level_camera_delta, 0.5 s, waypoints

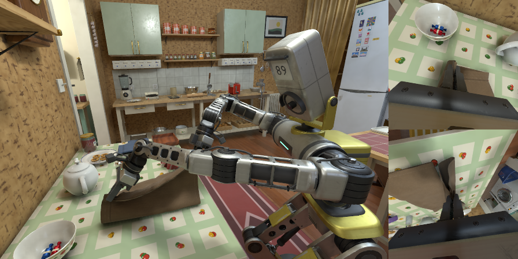R -23 357 657, -40 83 -38, 41 -21 -89, 4. L -310 415 547, -62 76 -22, -34 0 94, 4. Base. Camera 1268, -1 31 95, 100 4 0

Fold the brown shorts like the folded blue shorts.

R500500486500496500502 L505500475500501500496 B500500474
